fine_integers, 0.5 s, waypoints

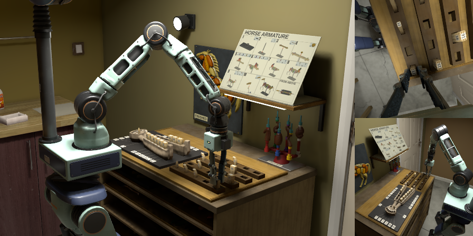R 390 -314 67, 0 0 -100, 100 2 0, 28. Base. Camera -711 -1538 767, 57 77 -27, 80 -60 1
39025,-31381,6716,-21998,-22403,4,2792,0,0,0

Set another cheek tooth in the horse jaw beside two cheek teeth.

38995,-31418,5968,-22090,-22363,-176,0,-7,-3,0
